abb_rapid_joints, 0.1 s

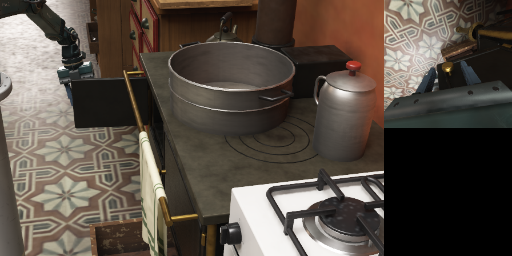R joints -27 95 37 19 52 -26, 554 213 596, 1 -22 -98, 63 -76 18, 60. Camera -604 -918 1387, 75 45 -49, 53 -85 3
MoveAbsJ [-27.2,95.3,37.1,18.8,51.5,-26.0], vmax, fine, tool0;
g_MoveTo 60.3;

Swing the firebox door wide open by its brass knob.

MoveAbsJ [-26.8,85.7,51.0,14.9,44.3,-22.6], vmax, fine, tool0;
g_MoveTo 63.3;
